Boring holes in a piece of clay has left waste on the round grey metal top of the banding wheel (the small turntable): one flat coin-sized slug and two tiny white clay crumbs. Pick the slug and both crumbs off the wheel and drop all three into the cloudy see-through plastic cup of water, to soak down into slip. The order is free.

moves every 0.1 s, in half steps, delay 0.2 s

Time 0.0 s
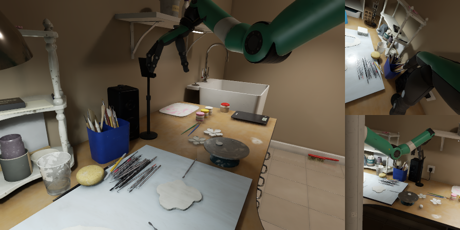C519 R500526460500600500403500475119t521486652i530630654m506630655

hold
Ri499500500m500498500
Ri497500500m500476498
Ri494500500m501446482
Ri493500499m502433454
Rm502450448
Rm502477462
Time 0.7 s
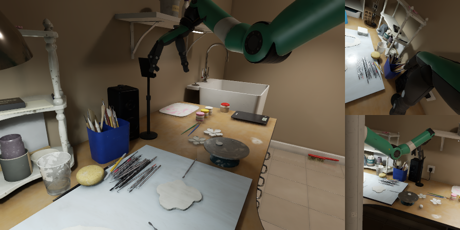C519 R500526460500600500403500475096t521486652i524628653m506577636

Rm501494484
Rm501498492
Ri499499500m500500494
R509510495500504500500t500506501i499494500
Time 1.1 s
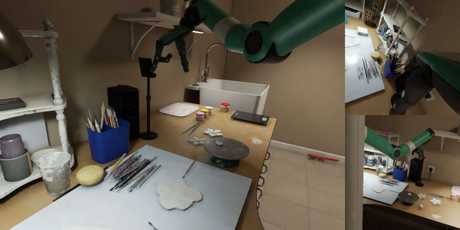C519 R500526460500600500403500475083t521486652i522625654m508554598

R522524491500508500500t500511501i499489500
R530534489500512500500t500513501i500491499
R530536489500514500500t500513500
R532538488500512500500t500512500i500495499
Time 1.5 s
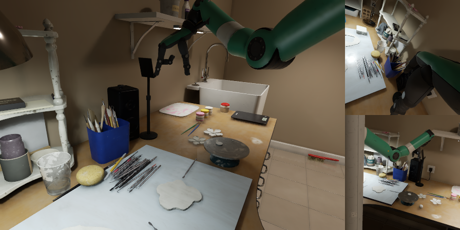C519 R503529458500600500402500479070t522494653i521615656m508555593

R532536488500512500500t500512499i500490496
R530536489500514500500t500511495i501487491
R530536489500514500500t501512487i502487484
R532536488500512500500t502511483i503489484
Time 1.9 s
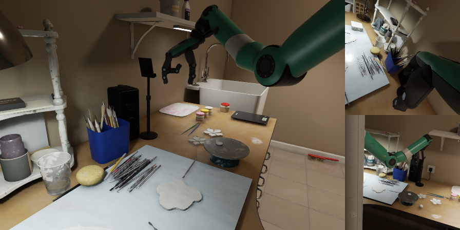C519 R510538456500600500401500489050t522509653i521604653m508555593

R532536488500512500500i503490490
R531536486499512498500t501509492i501497496
R531536486499512498500t500506496i500497499
R530538489500512500500t500504498i500498500
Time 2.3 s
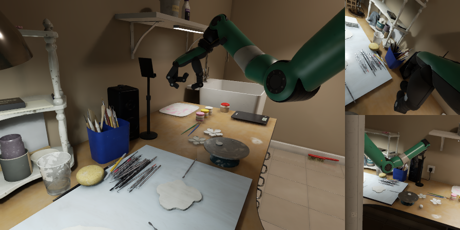C519 R518547453500600500400500500028t524523635i525589635m508555593

R530536489500512500500t500500499
R532536488500514500500t500501500
R532536488500514500500i500499499m500500499
R530536489500512500500t501504499i501496498m500500497
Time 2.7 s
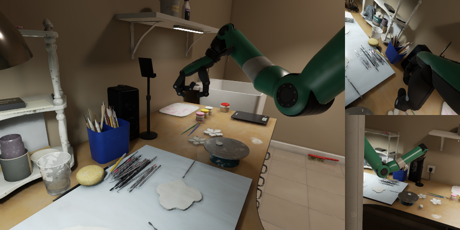C519 R524554450500600500400500509023t524527633i525587635m508555593

R529536487500512500500t500501500i500499500m500500499
R531536486499512498500i500501501m500500501
R532536488499512498500
R530536489500514500500
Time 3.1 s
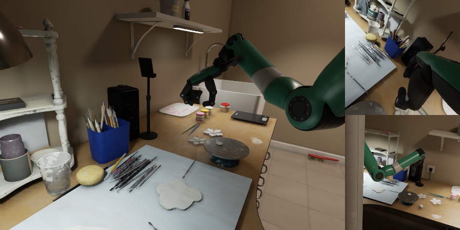C519 R532563447500600500402500520020t524530633i525585635m508555592

R531536486500514500500
R532536488500512500500
R532536488500512500500
R530536489500512500500
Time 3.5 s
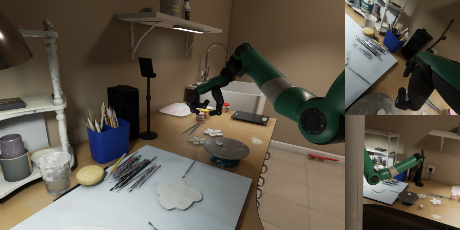C519 R538570445500600500404500529021t524529633i525586635m508555593

R529536487500512500500
R530536489502514499500
R532536488501514497500
R530536489499512498500
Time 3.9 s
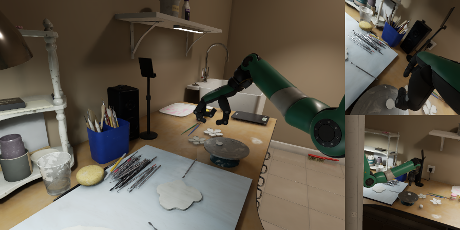C519 R546580442499600500408499540021t524529633i525586635m508555593

R528532489500510500500
R520522492500508500500
R507510496
hold
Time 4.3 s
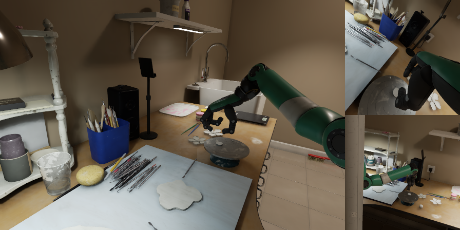C519 R551586440500600500411500546021t524529633i525586635m508555593

hold
R500502500
R504516505
R507534508
R508550512
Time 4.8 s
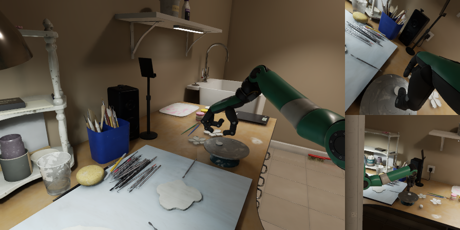C519 R552587440500600500412500547021t524529633i525586635m508555593

R510558513
R507546510
R503528503
R500516500
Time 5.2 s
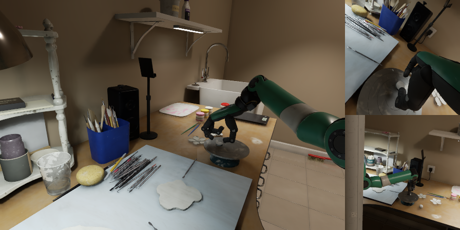C519 R554599442500600499412500547021t524529633i525586635m508555593

R501518496t500501500
R501518496
Ri499502502
hold
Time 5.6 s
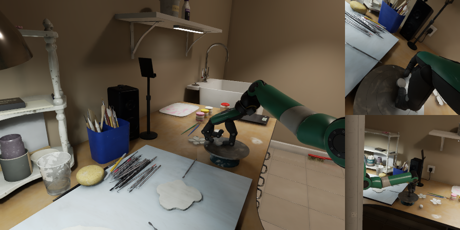C519 R554600443499600500412499547020t524530632i526585633m508555593

Rt501499501i499503503
hold
Rt501499502
Ri499504504
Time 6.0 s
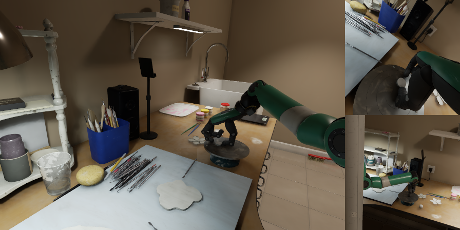C519 R554600443499600500412499547019t524530632i526585633m508555593

R501506496
R500498494t500501501i499501503
R501496496t500505500i500496501
Ri501495500
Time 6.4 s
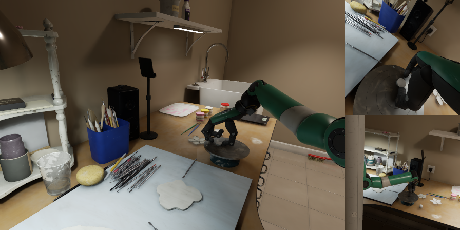C519 R554599443500600500412500547020t525530634i525586636m508555593

Rt500505499i501494499
Ri501494500
Ri500496500
hold
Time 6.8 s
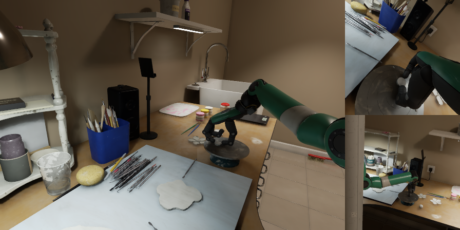C519 R554599443500600500412500547011t525536633i526580635m508555593

Rt500502500
Rt500503500
Rt500500499i501497499m500500499
Rt500502499i501494498m500500496
Rt500504498i501493497
Rm500500496
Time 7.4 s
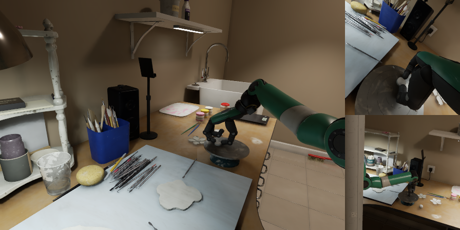C519 R554599443500600500412500547008t524538633i526578636m508555593

R500492500t500504499m500500496
R500484500t500502500i500498500m500500496
R501478502t500500501i500499501m500500496
R501474504m500500496
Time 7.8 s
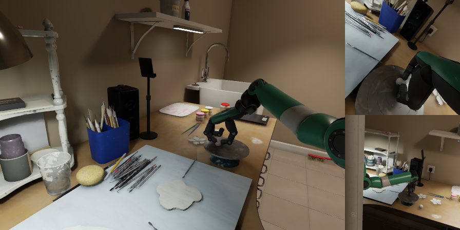C519 R554598443500600500412500547003t524540632i527572633m508555587

R504470507m500500499
R505468509t500501500m500500501
R504478507m500500503
Rm500500504
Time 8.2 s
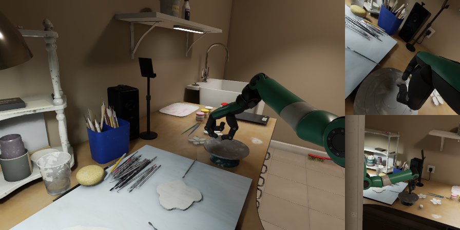C519 R554592444500600500412500547003t524540633i527572635m508555583

Rm500500504
Ri500499500m500500503
R497498499m500500502
R479488488m500500502
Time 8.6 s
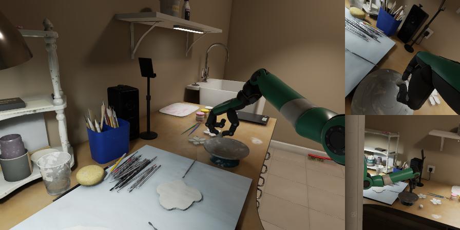C519 R555590444500600500412500547003t524540633i527572635m508554588

R456478474503500501500
R433476460503498503500
R418478452503498503500m500500501
R409482449503498503500
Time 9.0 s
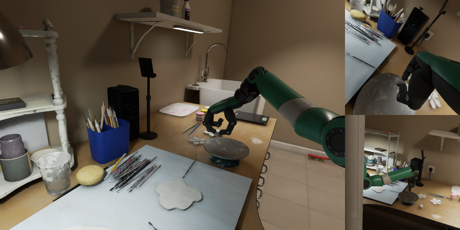C519 R548587440499600501412499547003t524540633i527572635m508554590

R408488447504498505500
R408490447504498505500
R407494445504498505500
R407494445504498505500
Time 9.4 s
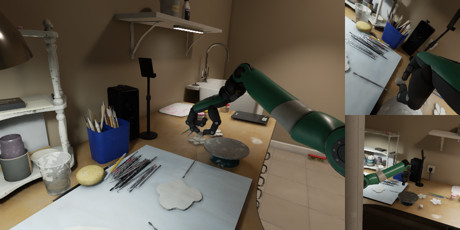C519 R528583429497600504411496546002t524540633i527572635m508554591

R408494447
R408494447504498505500
R408494447
R410494446504498505500
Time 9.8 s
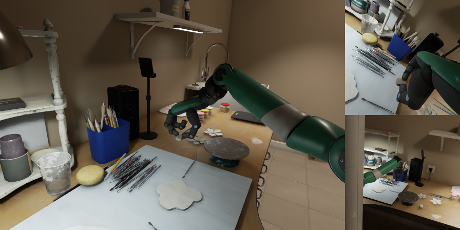C519 R507582417495600506411493545002t524540633i527572635m508554591

R408494447504498505500
R407494445504498505500
R408494447504498505500
R408494447504498505500m500500501
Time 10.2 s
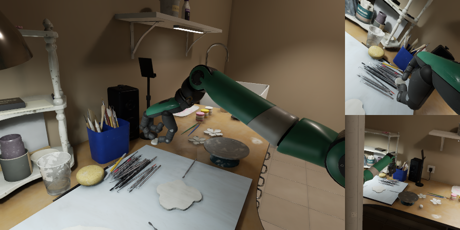C519 R489581406493599509410490543002t524540633i527572635m508554591

R408494447502498506500
R405494450504498505500
R405496456503496503500
R401500466503496503500
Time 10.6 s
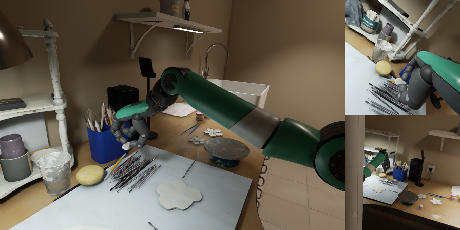C519 R466580393490599512410486542002t524540633i527571635m509554591

R398504475504498505500
R397508484504498505500
R397510492
R407510498501500504500
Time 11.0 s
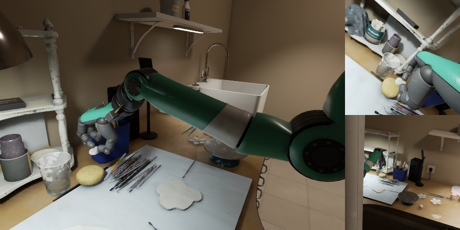C519 R443580386487598514410483540002t524540633i527571635m509554592

R420510500
R437508501
R454504502
R478502503
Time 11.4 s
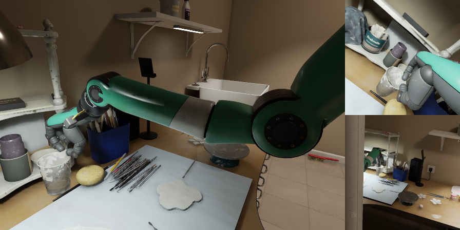C519 R423583385486598515410481539002t524540633i527571635m509554592

hold
hold
hold
hold
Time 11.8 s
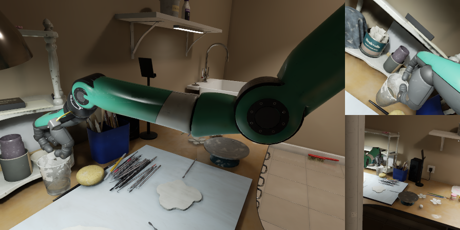C519 R419583385486598515410481539002t524540633i527571635m509554592

R499500503
hold
R501498502
hold
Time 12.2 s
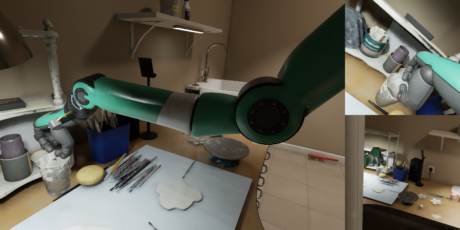C519 R418583385486598515410481539002t524540633i527571635m509554592

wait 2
Ri500500501
Rt500498500i499504500
Rt500495500i499509500m500500501
Rt500494500i499510499
Ri499507500m500500501
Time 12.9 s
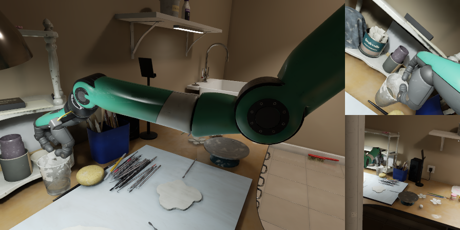C519 R419583385486598515410481539004t524539633i527573635m509554592

hold
hold
Ri500501500
R508498500
R529496499
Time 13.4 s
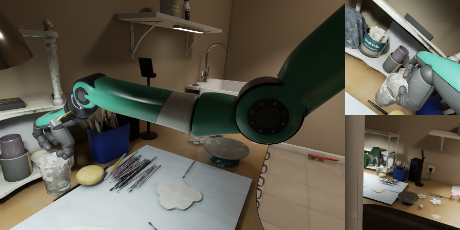C519 R419583385486598515410481539014t524534633i526582635m509554593

R557494501
R584492501
R601488502497504499500t500505500i500495500
R608490504497506497500
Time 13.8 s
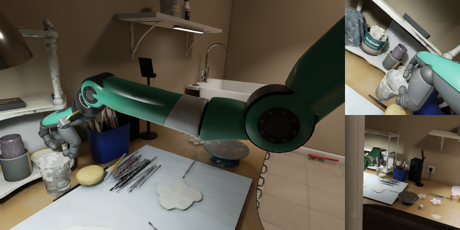C519 R428582385485598515410480539014t524534633i526583635m509554593

R606492511497508497500
R605496522497508497500i501495500
R602500533495508497500i501495500
R599504542494508495500t500501500
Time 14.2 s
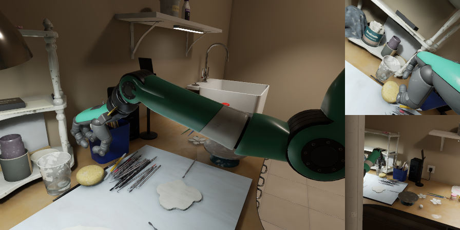C519 R448579387486598514412481543007t524539633i526578635m509554593

R595508550496508495500t500502500i500498500
R594510552497510497500t500503500
R594510554497510497500t500502499i500497499
R594508554496508495500t500501500i500499500
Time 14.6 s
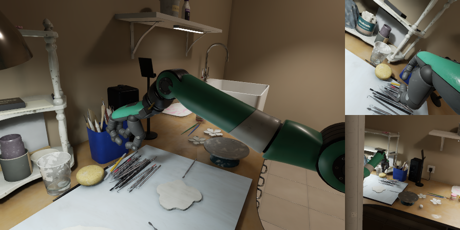C519 R470580395488599512414484549004t524540633i527574635m509554593

R593508555496508495500t500502499i500498499
R594510554497510497500t500501501i500501501
R592508553497510497500
R594508552497508497500
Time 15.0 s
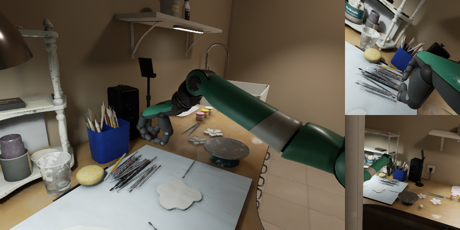C519 R494582409491599509418487555000t524542633i527572635m509554593

R593508555497508497500
R593510555497508497500
R592514553497508497500
R592520553497510497500
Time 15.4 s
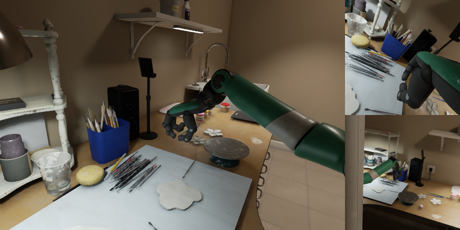C519 R515584421493599507421490561000t524543633i527573636m509554593

R584526549496510495500
R576528543496508495500
R561526535499506496500
R544520528499504498500
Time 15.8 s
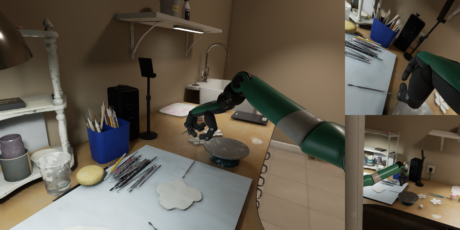C519 R535589432495600504425493566000t524543633i527573636m509554593

R528514516
R513506507499502498500
hold
hold
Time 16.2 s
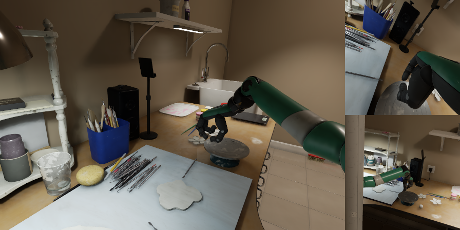C519 R543593437495600504427494568000t524543634i527573636m509554593

hold
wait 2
R499500498
hold
hold
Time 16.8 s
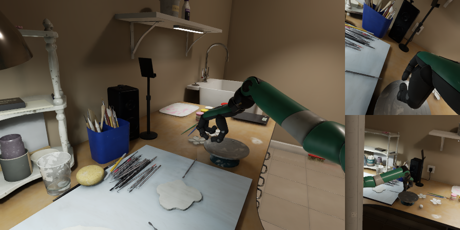C519 R543593437496600503427495568000t524543634i527573636m509554593

hold
R491512497
R482526495
R484528497
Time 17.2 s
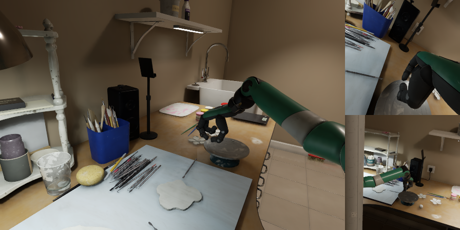C519 R543594436496600503427495568000t524543634i527573636m509554593

R493520498
R497514499
R500510500
hold
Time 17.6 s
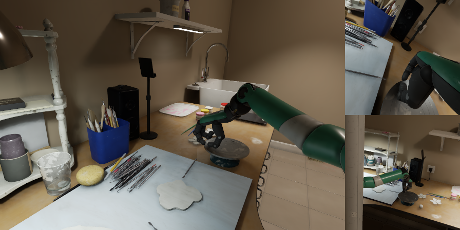C519 R541599436496600503427495568000t524543633i527573636m509554593

hold
R500502500t500502500i500497500
Rt500504500i501495500
Rt500504500
Rt500504500i501495500
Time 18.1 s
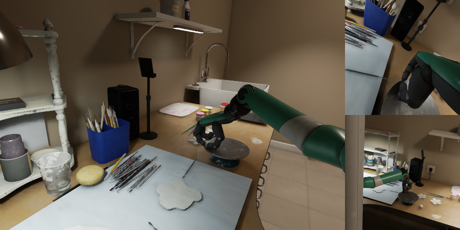C519 R541600436496600503427495568000t524544633i527572636m509554593

Rt500504500i500496500
hold
Rt500499500i499500500
Rt500500499i500499499m500500498
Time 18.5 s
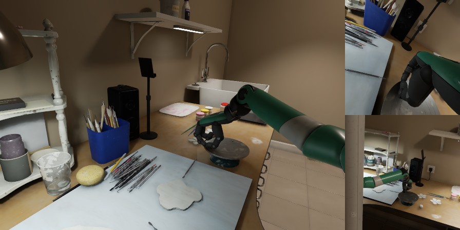C519 R540599436496600503427495568000t524548633i528566635m509554593

Rm500500496
R500494500t500502499i500498499
R500486500i500498500m500500496
R501478502m500500497
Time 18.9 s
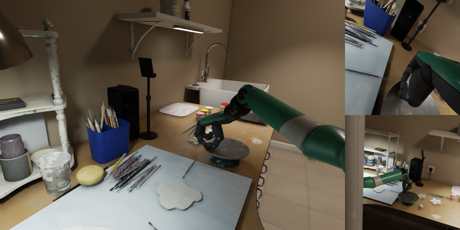C519 R541600436496600503427495568000t524548633i528566635m509554590

R503472503m500500497
R506468506
R509468508
R506480506
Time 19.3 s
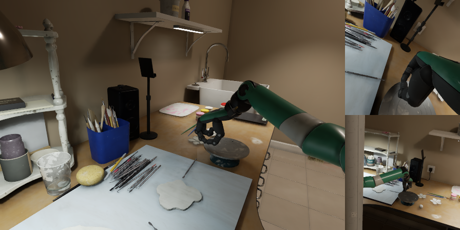C519 R541594436496600504427495568000t524549633i528565635m509554586

R501492502
hold
hold
R511508509
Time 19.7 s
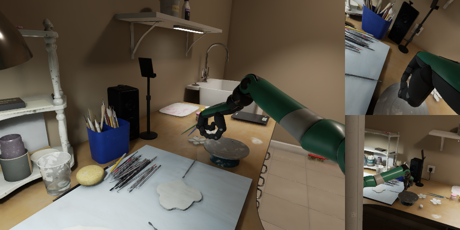C519 R542591437496600503427495568000t524549633i528565635m509554586

R522516518
R533522525
R540526527
R532526521
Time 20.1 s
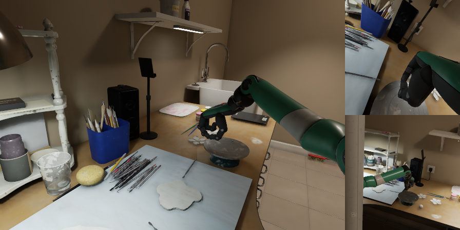C519 R545593440496600503427495568000t524549633i528565635m509554586

R516520512
R504514505
R500510500
hold
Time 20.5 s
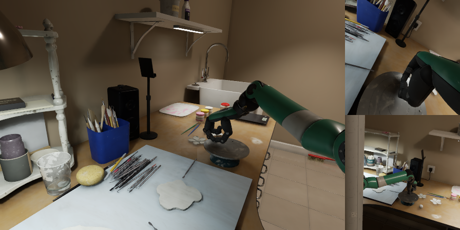C519 R551598444496600503427495568000t524549633i528565635m509554586

hold
Rt500501500
Rt500499500i500501500
Rt500498500i500502500
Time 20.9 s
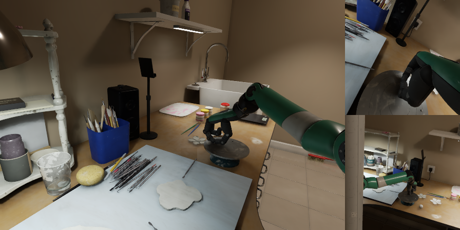C519 R551599444496600503427495568000t524549633i528565635m509554586

Rt500497500i500503500
Rt500494500i499508500m500500502
Rt500494500i499508500m500500505
Rt500496500m500500506
